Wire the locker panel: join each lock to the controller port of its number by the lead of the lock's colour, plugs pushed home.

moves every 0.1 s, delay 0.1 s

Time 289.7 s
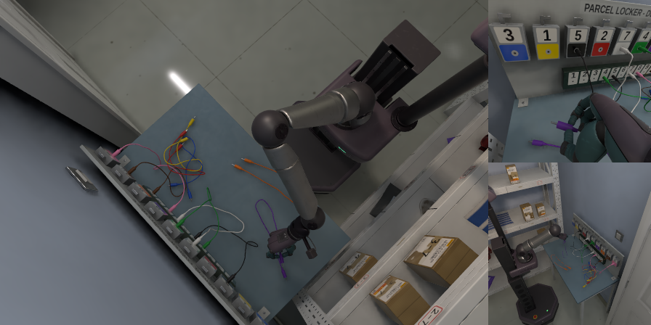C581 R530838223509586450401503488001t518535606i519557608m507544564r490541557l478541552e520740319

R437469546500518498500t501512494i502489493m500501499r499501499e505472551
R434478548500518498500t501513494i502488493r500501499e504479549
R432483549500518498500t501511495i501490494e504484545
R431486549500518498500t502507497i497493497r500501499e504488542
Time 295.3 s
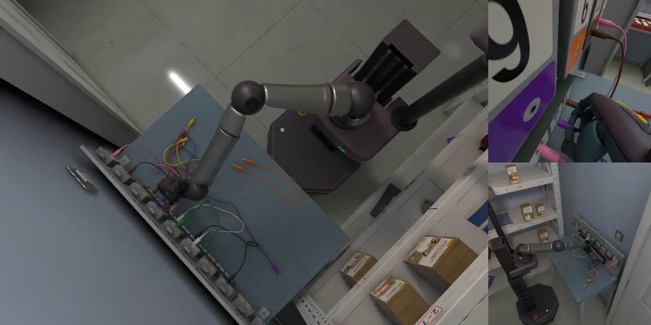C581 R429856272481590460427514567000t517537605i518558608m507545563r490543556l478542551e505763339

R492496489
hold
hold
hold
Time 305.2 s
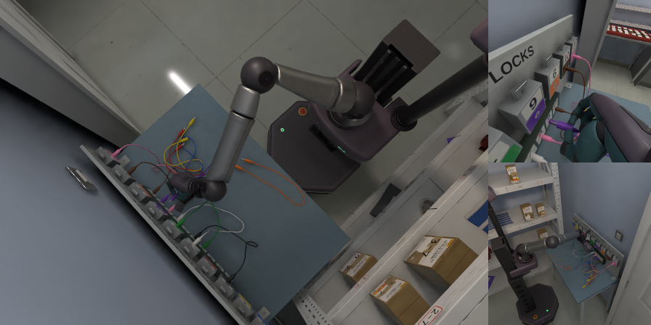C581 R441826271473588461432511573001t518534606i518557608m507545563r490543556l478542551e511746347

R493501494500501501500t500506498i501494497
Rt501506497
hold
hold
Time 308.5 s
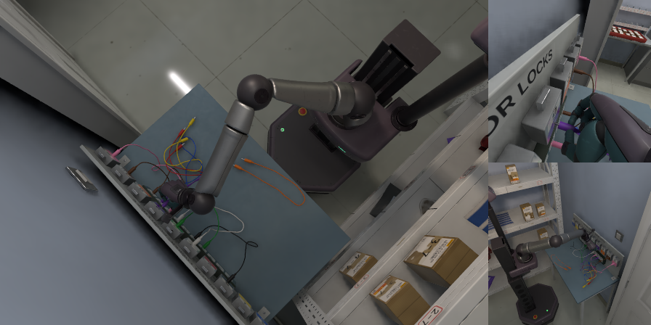C581 R436826266473590465436510576001t516535606i518557608m507545563r490543556l478542551e509751339

R496498495m500500499r500500499
R494498494i507473477
R494498493
R493497491
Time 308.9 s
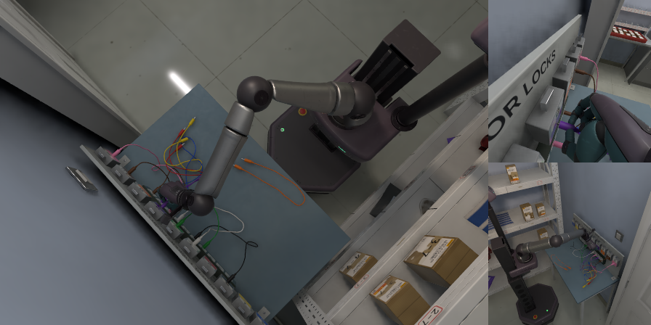C581 R435826265473590465436510576000t515537606i518558609m507545563r490543556l478542551e509752338

R492498490
hold
hold
R496498495
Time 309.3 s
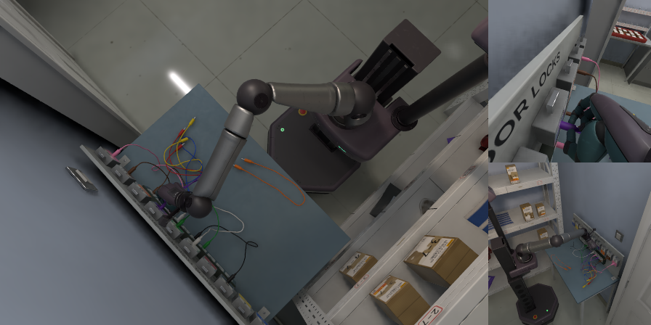C581 R434826264473590465437510577000t514537605i518558609m507545562r490543556l478542551e508753336

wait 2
R500499500t506521486i505477484
R503499504t502508496i502491496
R505496506t500499500i500501500
R508493508t499497500i499503500
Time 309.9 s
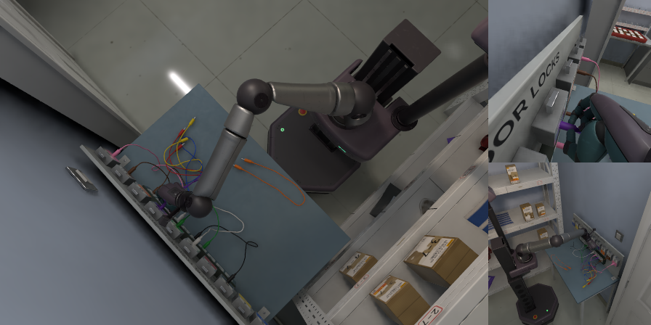C581 R434826265472590465436510576000t514537606i519558609m507545562r490543556l478542551e509752337

R517488515t500495501i499505500
R528484524500502500500t501494500i499506499m500499505r500498504l501498502
R543487532500508501500t503496500i500504499m500498507r500499504l500499503e513472527
R556496537500514502500i500501499m500499508r500498507l501498506e515472523
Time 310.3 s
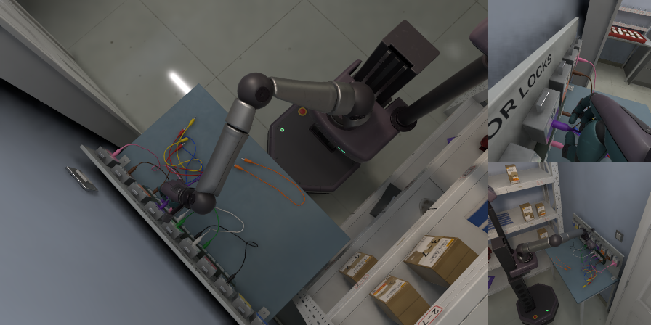C581 R439823269472589465437510577008t515531606i518564608m507544565r490542558l479541552e511745343

R566509538501521502500t502500500m499500506l500500504e513477514
R570521538502525503500m499500505r500500503l500500502e509484503
R571530537502528503500r500500502l500500502e504493494
R571536536502530503500m500500502r500500502e499501488
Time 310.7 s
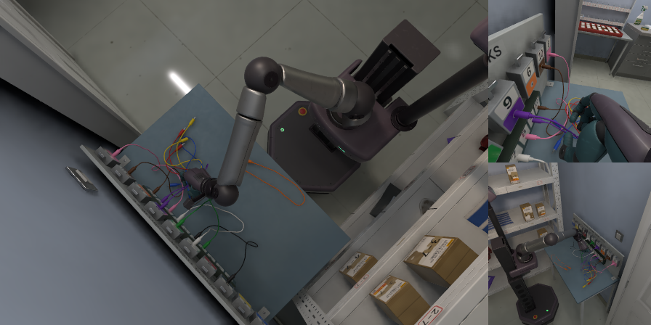C581 R458825281463589472454508588008t517530606i518564608m506543573r490541563l478540557e515739347

R570539535502530503500e495508484
R570541534503530503500r500500502l500500501e492515480
R569542534503530503500e489521479
R569542533504530503500e487526478
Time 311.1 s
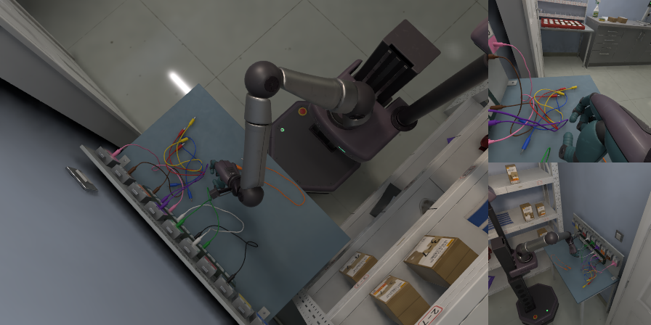C581 R479837292454588487483506598008t517530606i518564608m506543574r490541566l478540559e513742342

R568543533504530502500l501499501
R567544532504530502500
R561548530504527502500
R553551526503524501500
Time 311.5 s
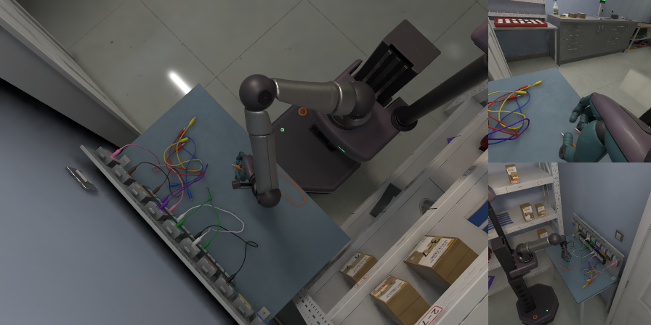C581 R499851302450586505515502599008t517530606i518564608m506543574r490541566l479539560e509751335

R538549519502517501500e488543482
R524543512e490538488
R512529506501505500500
R506516503
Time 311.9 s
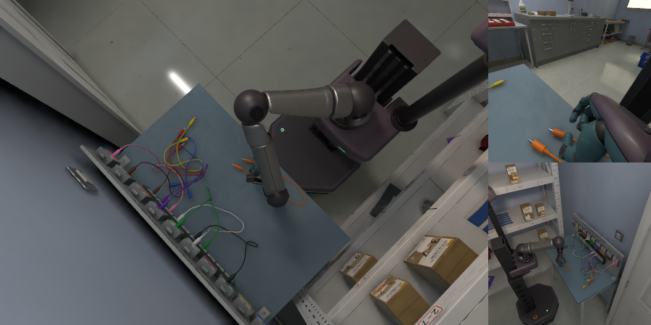C581 R511865308451585516532500595008t517530606i518564608m506543574r490541566l479539560e506763331

hold
hold
hold
hold
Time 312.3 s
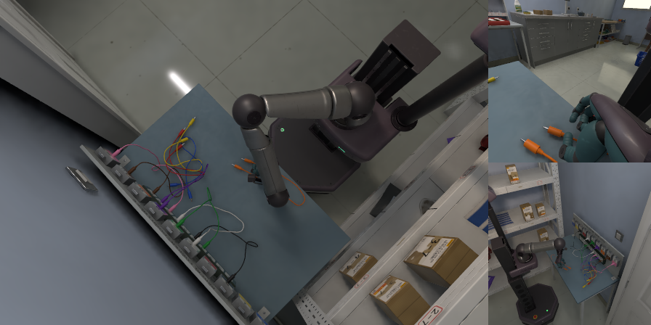C581 R511868309451586517533500594008t517530606i518564608m506543574r490541566l479539560e505765330

hold
R492509503
R485517505500501500500
R484524506
R488524504
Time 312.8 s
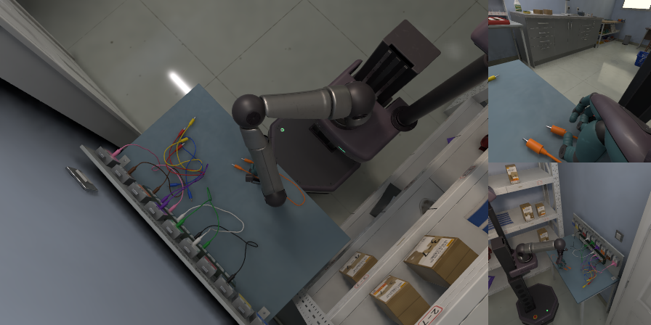C581 R508872310452586518534500594008t517530606i518564608m506543574r490541566l479539560e505767330

R494518503
hold
hold
hold
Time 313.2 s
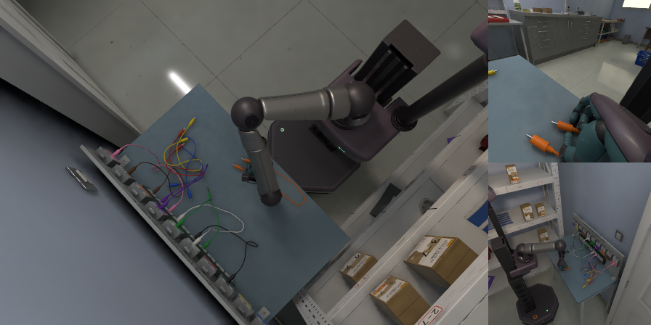C581 R506876310452586518534500594008t517530606i518564608m506543574r490541566l479539560e504770330

hold
hold
hold
Rt500505500i500495500
R501500501
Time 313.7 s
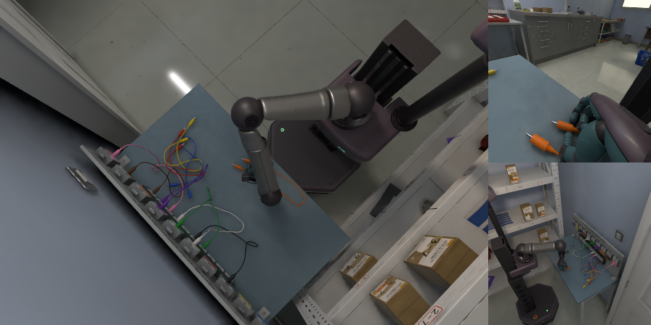C581 R506877310452586518534500594008t517530606i518564608m506543574r490541566l479539560e504770330

Ri500495500
Ri500495500
Rt500497500i500499500
R500498500t501503498i501495497m500500499r500500498l500500499
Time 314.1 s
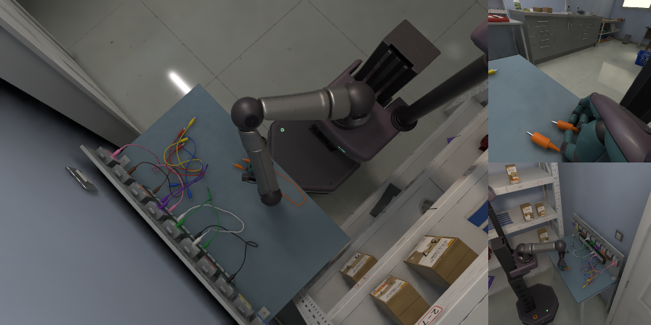C581 R507877310452586518534500594002t517534606i518559608m506543574r490541566l479539560e504770330

R498488498499498500500t501509495i502490494m500500497r500500497l500500497
R495475494499493500500t501512494i502488493l501500497
R489464485497483500500m500500497r500500497e507467505
R482458476496474500500i502489494m500500497r500500497l501501497e509462506
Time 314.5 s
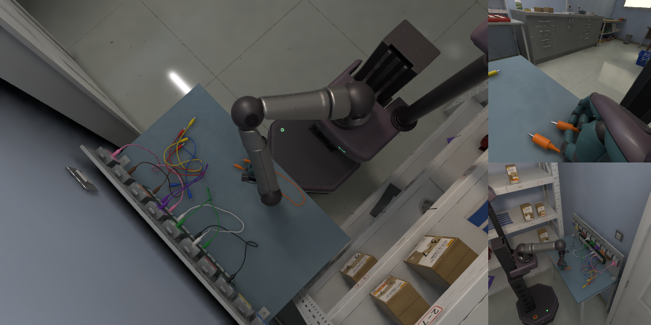C581 R506873309451586515531500595000t518535605i518557607m506543571r490541564l479539557e505765331

R477459469495466500500m500500497
R473462465495461499500t501511494m500500497r500500497l500500498
R472465463495459499500m500500497r500500497l500500498
R471466462495458498500
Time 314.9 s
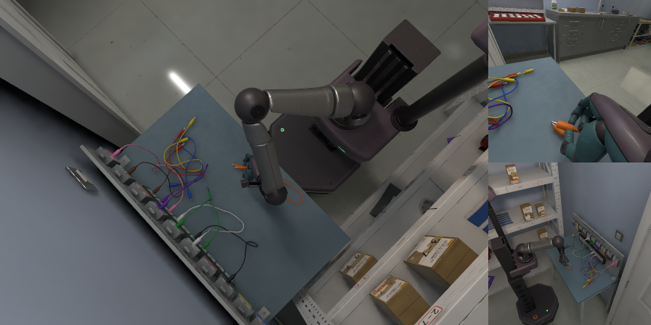C581 R498861299450587493496505600000t518535605i518557607m506543568r491540560l479539554e509753333

R469467460496458498500m500500497r499501497l500501498e514466523
R466468458496459498500e512472526
R458473451496462498500e508482521
R450478445497467498500m500501498r500501499l500501499e502494512
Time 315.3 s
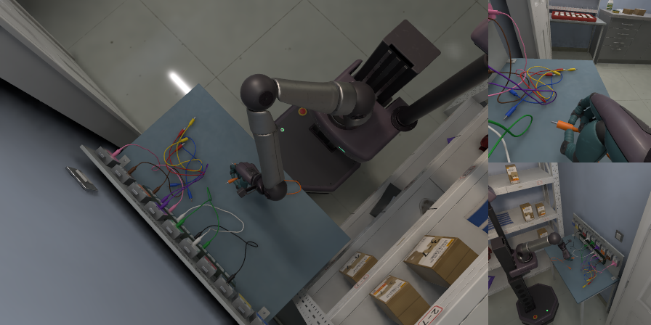C581 R489851285461587469454511588000t518535605i518557607m506543564r490541557l479540552e512744340

R443489441498477498500
R440499440499486499500
R440510441t501511495m500501500r500501499
R443518446
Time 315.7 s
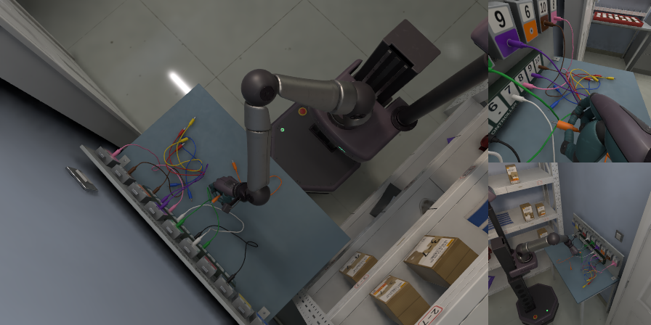C581 R472848267472587459434513574000t518535605i518557607m506544563r490542557l478541551e510748336

R453523456e489542465
R465524467t501512494i502488494e491539472
R479518480
hold
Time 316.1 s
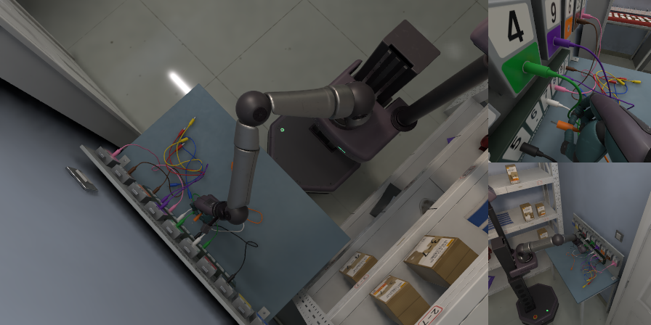C581 R458854253473587459433514573001t517535606i518557608m506545563r490543556l478541551e507759327

hold
R499502500
R500501500499500500500
hold
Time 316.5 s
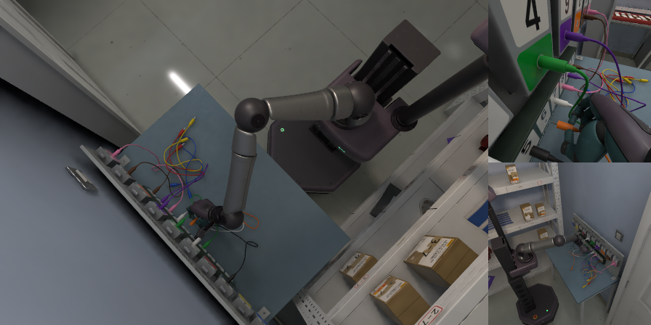C581 R456856251473587459433513573001t517535606i518557608m506545563r490543556l478541551e507761326

hold
R500500499500502500500
R499500498501504499500
R498500496
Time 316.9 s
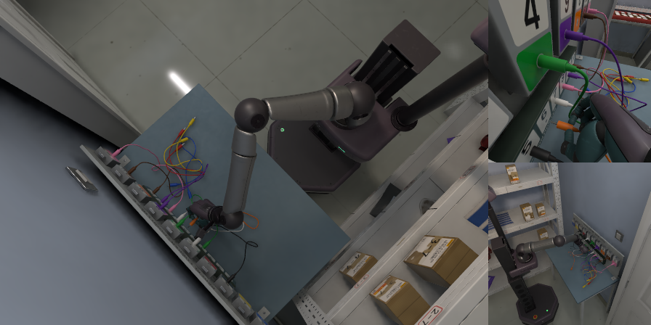C581 R456856251472587459434514574001t517535606i519557608m506545563r490543556l478541551e507761325

R497500496
R496500495
R495499495
R495499495
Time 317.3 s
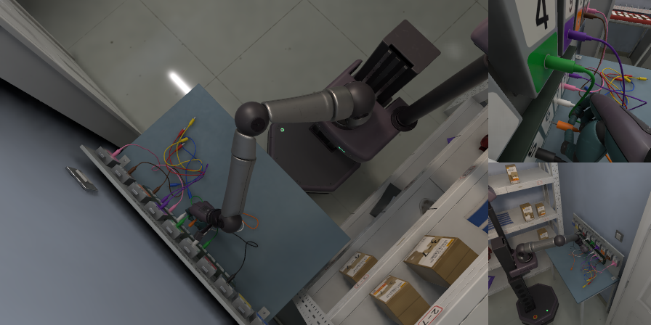C581 R454856249472587460436514575001t517535606i519557608m506545563r490543556l478541551e507763323

R495499495
hold
hold
hold
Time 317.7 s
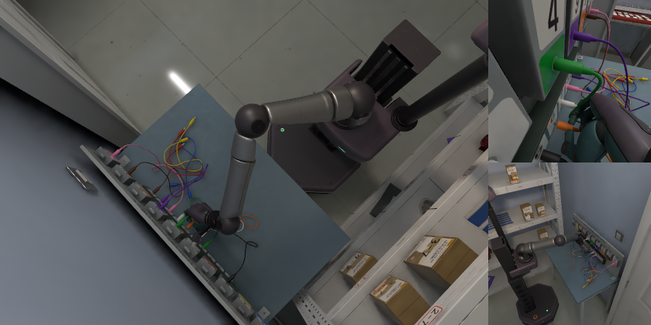C581 R453856248472587460436514575001t517535606i518557608m506545563r490543556l478541551e507764322

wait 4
Rt503519488i504481487
R500499499t505527480i506474479
R498499497t505528479i506474478
R496498495
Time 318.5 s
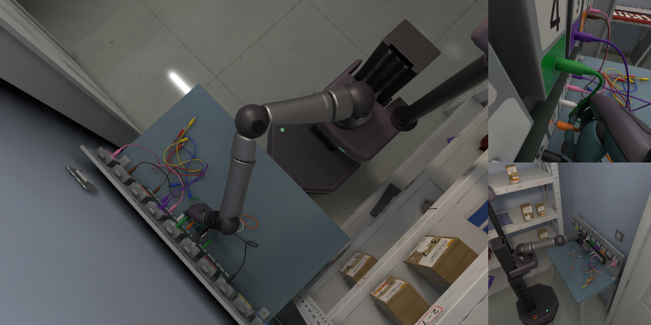C581 R453856248472587460436514575000t517536606i519557608m506545563r490543556l478541551e507764322

R495498493
R494498492i507473478
R493498491
R493498491
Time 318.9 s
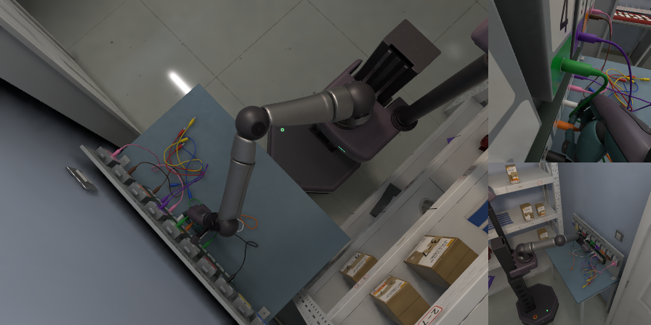C581 R452856247472588461436514576000t516537605i518558608m506545563r490543556l478541551e508765321

hold
hold
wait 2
R498498499
R502498504t506520487i505478484m500499502r500500502l500500501
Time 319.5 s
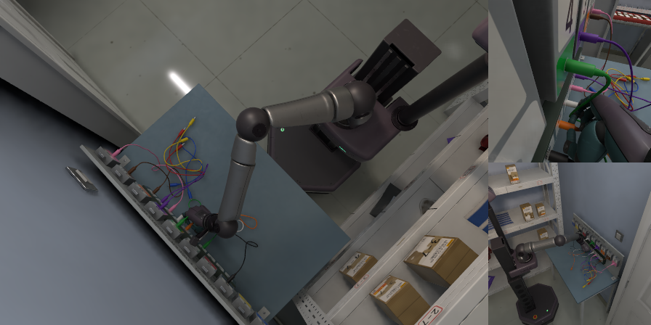C581 R452856246472588461436514576000t514538605i518559608m506545563r490543556l478541551e508765320

R504496506t504505498i502492494m500500506r500499503l500499503
R507492509t503495501i500504499m500499510r500498508l501498507
R516486516t502493502i499506500m500499509r500499505l500499504
R526480526t501493501i499506500
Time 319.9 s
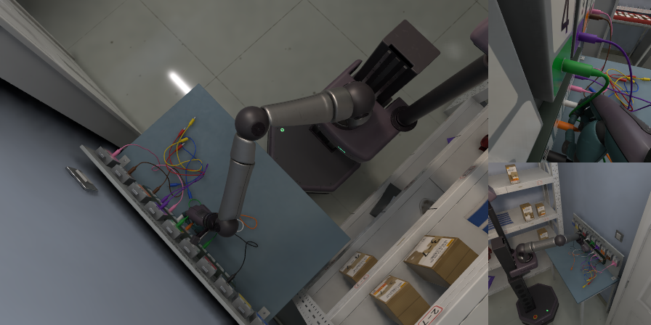C581 R452855247472587460436514575002t517535606i519560607m506544571r490541562l479540556e508762322

R539479537t500496500r500500502l500500502
R549481548t500499500i500501500r500499503e507462537
R557487555500503500500t500501500i500499500e509464537
R560493560501508501500l500500501e510469531
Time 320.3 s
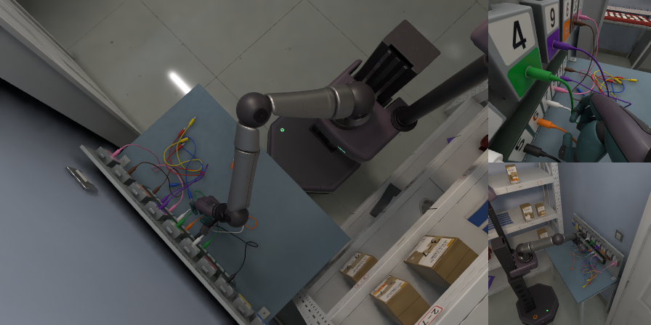C581 R464849258472587460436514575009t517530607i518564608m506543574r490540565l478539558e510751333

R559500559502518501500e508479516
R554505555503528502500l501500501e505490500
R546509548503535503500e500503488
R538510542504539503500
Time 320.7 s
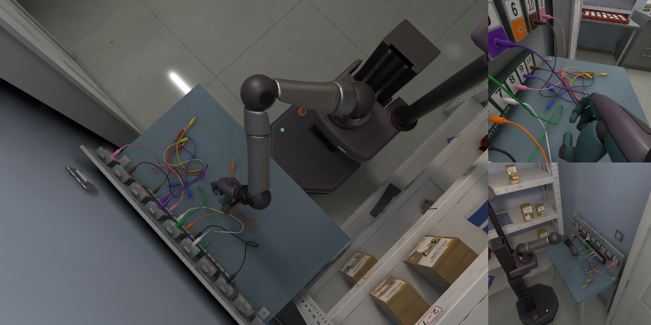C581 R481849276464587467451512586008t518531607i518564608m506543574r490540566l479539559e512746336

R533512537505541503500
R530513535505542503500
R529515533506542502500
R528517532506542501500
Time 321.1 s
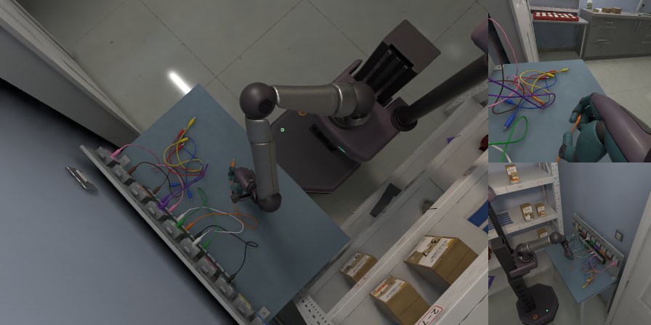C581 R491853289451587489491507599008t518531607i518564608m506543574r490540566l479539559e510751330

R527522530506541501500e490531490
R524528528505538500500e489535494
R519533522504529500500e489537496
R513534515503519500500
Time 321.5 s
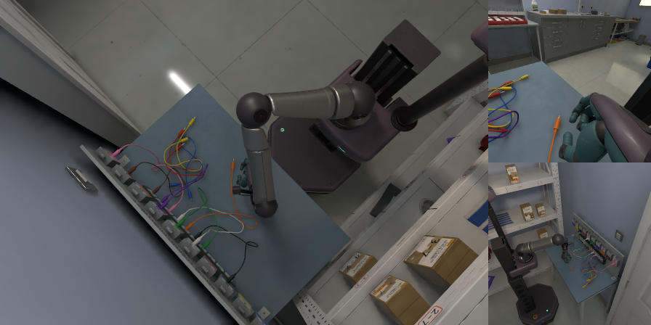C581 R499860299451586516533502594008t518531607i518564608m506543574r490540566l479539559e507760328

R507526508502510500500
hold
R502506502500502500500
R501502501
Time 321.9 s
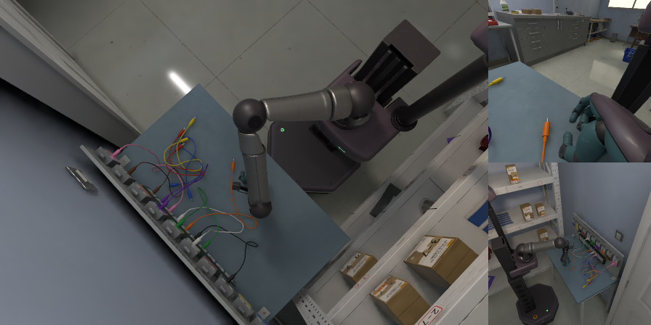C581 R501868301454585523544500590008t518531607i518564608m506543574r490540566l479539559e506766327

hold
hold
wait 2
R498498500500506500500
R496497499500514500500
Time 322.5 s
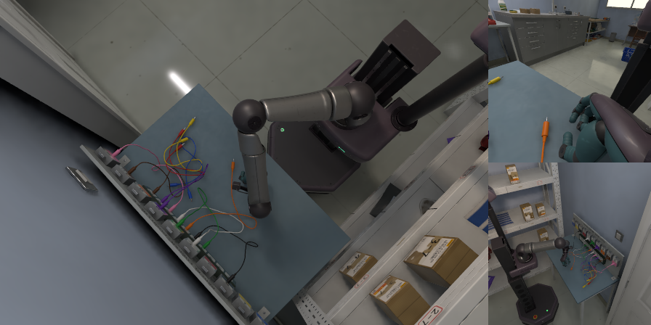C581 R501868302454586523545500589008t518531607i518564608m506543574r490540566l479539559e506766327

R492496498500523500500
R489496497500530500500
R488496497500534500500
R487497497500536500500
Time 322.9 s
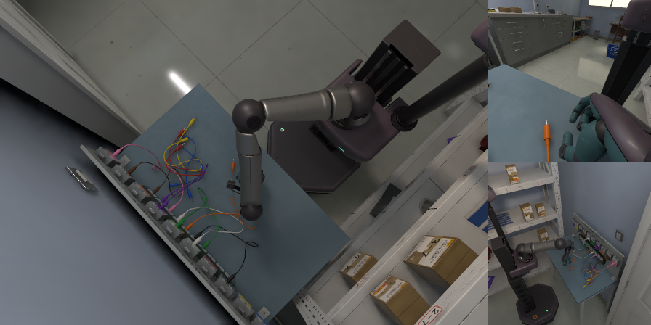C581 R499867301461586534565500576008t518531607i518564608m506543574r490540566l479539559e505769328

R486498497499537500500
R486499497499538500500
R485500497500538500500
R485501497500538500500
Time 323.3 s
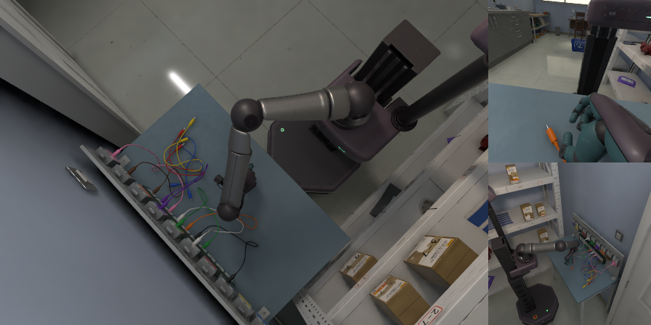C581 R495866300477586546589500545008t518531607i518564608m506543574r490540566l479539559e504774330

R486503498500536500500
R486503499500534500500
R488503499500529500500
R491502499500523500500
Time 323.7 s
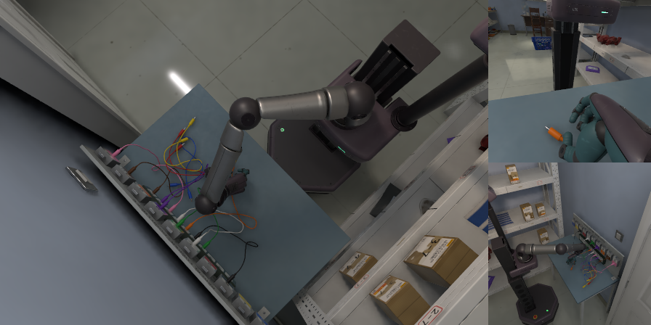C581 R491867300496586552600500508008t518531607i518564608m506543574r490540566l479539559e502780333

R495501499500515501500
hold
R500500500
hold
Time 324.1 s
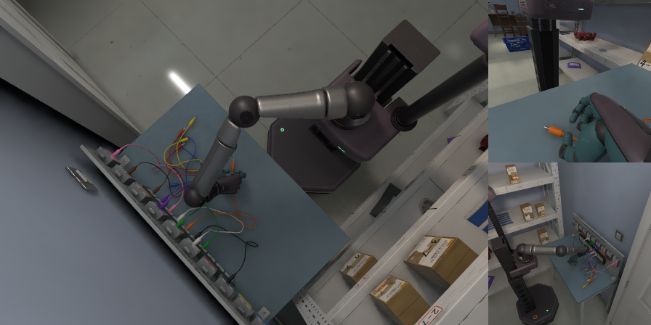C581 R490868300505585552600500491008t518531607i518564608m506543574r490540566l479539559e502781335

hold
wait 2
Re499506501
R501500500
hold
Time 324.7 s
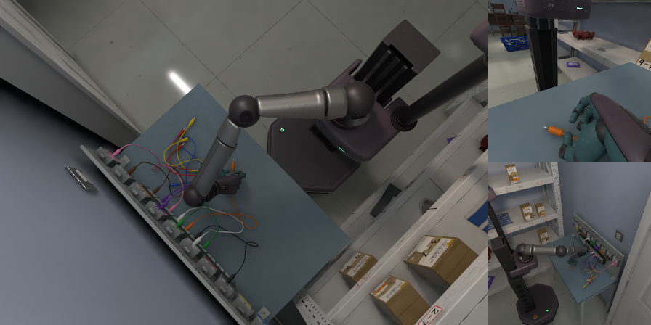C581 R490868299505586552600500491008t518531607i518564608m506543574r490540566l479539559e502782335

hold
hold
R502508509
R502517516500501500500
R502524518
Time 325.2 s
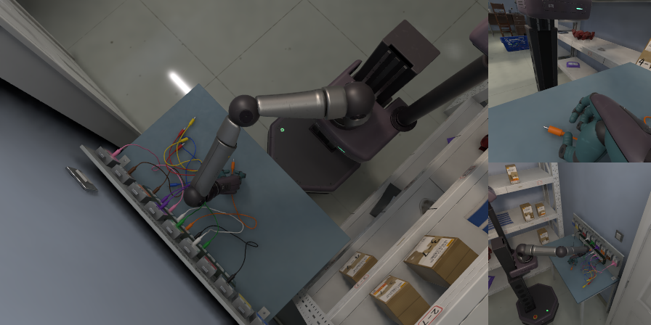C581 R490869300505586552600500491008t518531607i518564608m506543574r490540566l479539559e502783337

R502524514
R502518507
hold
hold
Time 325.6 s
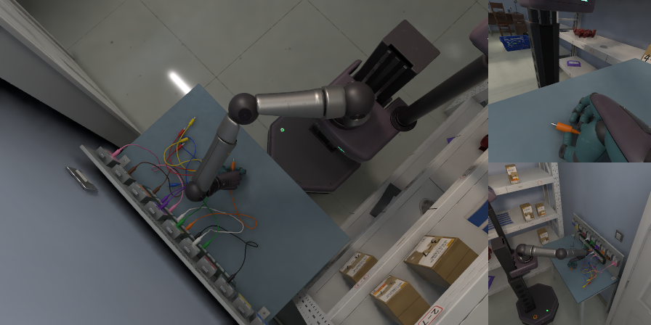C581 R490876304505585552599500490008t518531607i518564608m506543574r490540566l479539559e502787338

hold
hold
Rt500505500i501495500
R501500501
Ri501495500
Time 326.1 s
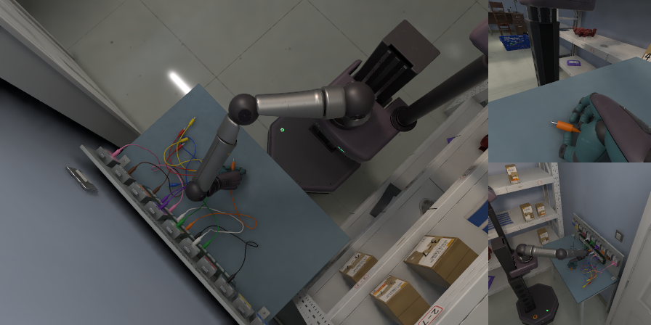C581 R490877304505586552599500490004t518533607i518561608m506543574r490540566l479539559e502787338

Rt500501500i500495500
Rt500501498i500496498m500500499l500500499
R500499501t500507495i501492495m500500497r500500497l500500497
R499488500500497500500t501512493i502489493
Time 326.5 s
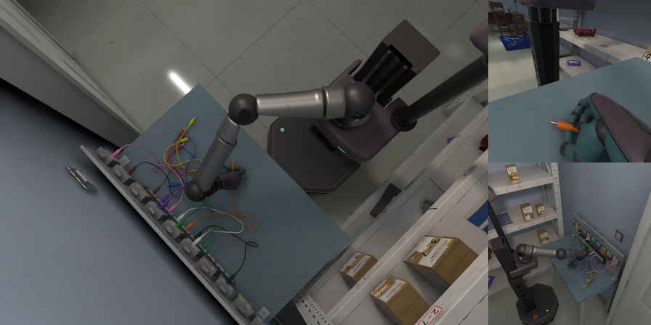C581 R490877304505586552599500490002t518534606i518558608m506543574r490540566l479540559e502787338

R497475500500493500500t501508496i502492496m500500497r500500497
R492461498500484501500t501504498i501495498m500500497r500500497l501500498
R487455497499475501500m500500497l501501498
R482454496500467501500m500500497r500500497l500501498
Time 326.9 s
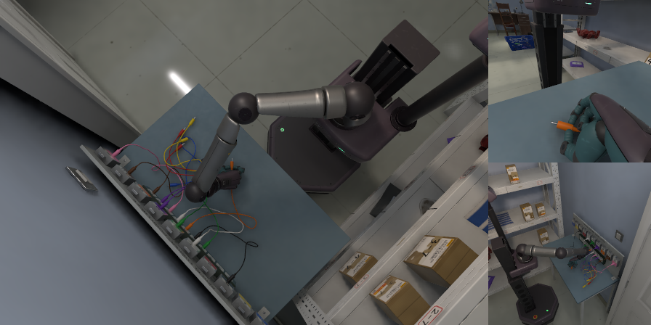C581 R488870304500586552600501499001t518535605i519557607m506543570r490540562l479540556e502780337

R480456496500462501500t500505498m500500497r500500497l500500498e509456476
R479458497500460502500m500500497l500500498e510455477
R478459497499460502500m500500497r500501498l500501498e511455483
R478461497499460501500m500500497l500501498
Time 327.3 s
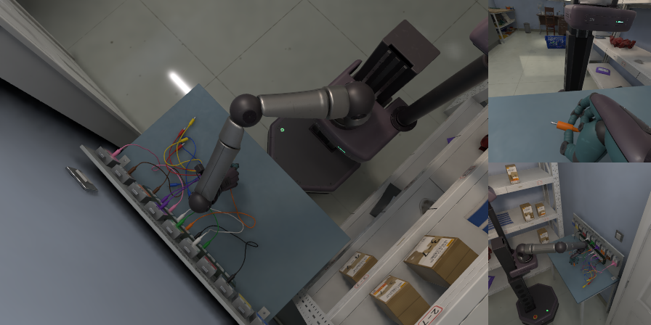C581 R481856303479586547592502538001t518535606i519557607m506544566r491540559l479540553e505767331

R477461498499459501500m500501498r499501499
R477462497499459501500r499501499l500501499
R476462497499459502500
R474464497499459501500
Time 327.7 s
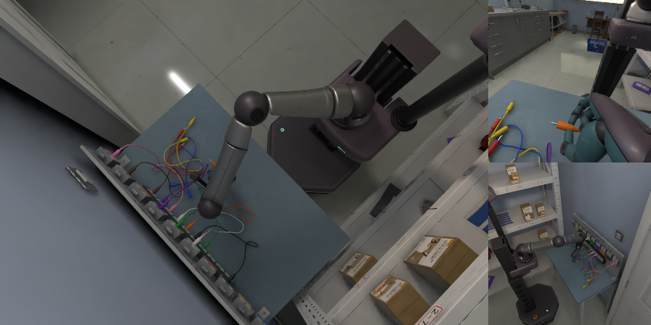C581 R473844301460586532568504573001t518535606i519557607m506544563r490541557l478542551e509754331

R472467497499459501500m500501499r500501499
R469471497499459501500
R466475496499459501500
R463480495498459501500
